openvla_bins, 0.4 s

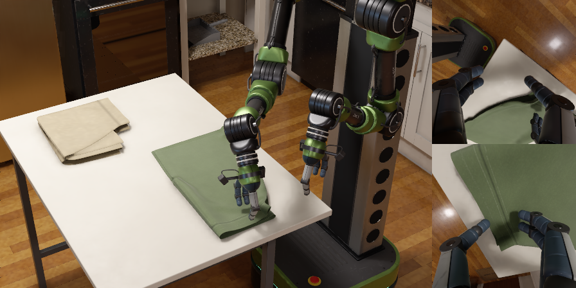R 89 180 1964, -1 82 57, -32 -54 78, 48, tips 0 -33 145, 12 32 146, -12 32 147. L 277 104 1982, 5 78 62, -49 56 -66, 70, tips 0 44 146, 12 -43 146, -12 -43 147. Base. Camera 1287, 0 -83 -56

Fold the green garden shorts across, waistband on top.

127 138 136 128 128 128 97 128 128 128 128 128 128 128 128 128 128 128 128 128 128 128 141 128 128 128 128 128 128 128 128 128 128 128 128
